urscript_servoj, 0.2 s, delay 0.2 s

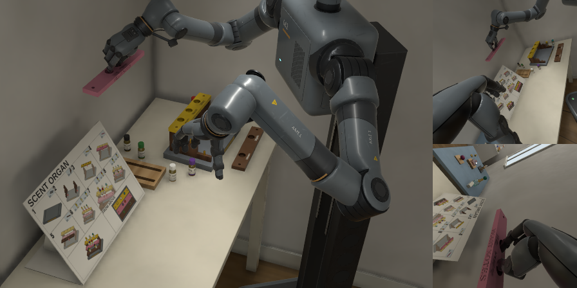R joints 13 46 -12 128 28 -70 -9, 587 -260 465, 44 -31 -84, 74 66 14, 4, tips 16 32 123, 25 60 125, 6 45 64, -14 42 57. L joints 8 59 22 127 101 -99 -28, 434 301 521, 1 0 -100, -36 93 -1, 96, tips 17 13 122, 29 -106 123, 6 -107 125, -18 -107 121. Torso joints 925. Base. Camera 671 1285 1308, -21 -78 -59, -97 23 4
servoj([0.2250, 0.8083, -0.2149, 2.2295, 0.4948, -1.2208, -0.1622]) # right
rq_move(246) # right
set_thumb([0.016, 0.032, 0.123]) # right
set_index([0.025, 0.060, 0.125]) # right
set_middle([0.006, 0.045, 0.064]) # right
set_ring([-0.014, 0.042, 0.057]) # right
servoj([0.1337, 1.0256, 0.3815, 2.2195, 1.7581, -1.7273, -0.4893]) # left
rq_move(0) # left
set_thumb([0.017, 0.013, 0.122]) # left
set_index([0.029, -0.106, 0.123]) # left
set_middle([0.006, -0.107, 0.125]) # left
set_ring([-0.018, -0.107, 0.121]) # left
set_torso([0.925])
set_base([0.000, 0.000, 0.0000])

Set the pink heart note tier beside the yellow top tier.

servoj([0.2262, 0.8080, -0.2165, 2.2324, 0.4926, -1.2241, -0.1596]) # right
rq_move(255) # right
set_thumb([0.019, 0.042, 0.120]) # right
set_index([0.024, 0.051, 0.121]) # right
set_ring([-0.013, 0.042, 0.056]) # right
servoj([0.1300, 1.0246, 0.3859, 2.2201, 1.7588, -1.7284, -0.4917]) # left
set_base([0.000, 0.000, -0.2059])
